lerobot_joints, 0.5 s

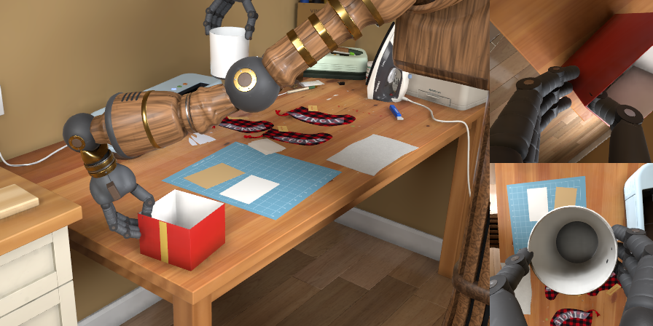R joints 63 -12 43 19 -107 12, 701 -12 345, -11 39 -92, 99 10 -8, 98, tips 0 -58 145, 23 54 147, 0 58 146, -23 54 147. L joints 35 33 33 38 -95 26, 493 525 70, -22 -33 -92, -52 -76 39, 6, tips 0 18 144, 23 0 145, 0 -6 147, -23 -6 145. Torso joints 867. Camera -469 1354 780, 58 -71 -41, -77 -64 2
{"right_j1.pos": 62.5, "right_j2.pos": -12.3, "right_j3.pos": 42.8, "right_j4.pos": 18.8, "right_j5.pos": -107.2, "right_j6.pos": 11.8, "right_grip.pos": 78, "right_thumb_x.pos": 0.0, "right_thumb_y.pos": -58.0, "right_thumb_z.pos": 145.3, "right_index_x.pos": 23.0, "right_index_y.pos": 54.1, "right_index_z.pos": 146.8, "right_middle_x.pos": 0.0, "right_middle_y.pos": 57.8, "right_middle_z.pos": 146.5, "right_ring_x.pos": -23.0, "right_ring_y.pos": 53.7, "right_ring_z.pos": 146.8, "left_j1.pos": 34.7, "left_j2.pos": 33.3, "left_j3.pos": 33.1, "left_j4.pos": 38.5, "left_j5.pos": -95.2, "left_j6.pos": 26.1, "left_grip.pos": 5, "left_thumb_x.pos": 0.0, "left_thumb_y.pos": 17.9, "left_thumb_z.pos": 144.3, "left_index_x.pos": 23.0, "left_index_y.pos": -0.1, "left_index_z.pos": 145.5, "left_middle_x.pos": 0.0, "left_middle_y.pos": -5.6, "left_middle_z.pos": 147.3, "left_ring_x.pos": -23.0, "left_ring_y.pos": -5.6, "left_ring_z.pos": 145.5, "t1.pos": 867.3}

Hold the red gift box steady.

{"right_j1.pos": 62.5, "right_j2.pos": -12.1, "right_j3.pos": 43.4, "right_j4.pos": 19.5, "right_j5.pos": -108.0, "right_j6.pos": 12.2, "right_grip.pos": 66, "right_thumb_x.pos": 0.0, "right_thumb_y.pos": -22.4, "right_thumb_z.pos": 142.6, "right_index_x.pos": 23.0, "right_index_y.pos": 33.6, "right_index_z.pos": 146.7, "right_middle_x.pos": 0.0, "right_middle_y.pos": 36.2, "right_middle_z.pos": 147.3, "right_ring_x.pos": -23.0, "right_ring_y.pos": 33.3, "right_ring_z.pos": 146.7, "left_j1.pos": 32.5, "left_j2.pos": 33.0, "left_j3.pos": 42.1, "left_j4.pos": 40.3, "left_j5.pos": -99.8, "left_j6.pos": 32.8, "left_grip.pos": 0, "left_thumb_x.pos": 0.0, "left_thumb_y.pos": 13.3, "left_thumb_z.pos": 142.7, "left_index_x.pos": 23.0, "left_index_y.pos": 0.3, "left_index_z.pos": 145.3, "left_middle_x.pos": 0.0, "left_middle_y.pos": 0.3, "left_middle_z.pos": 145.2, "left_ring_x.pos": -23.0, "left_ring_y.pos": -5.3, "left_ring_z.pos": 145.5, "t1.pos": 867.4}
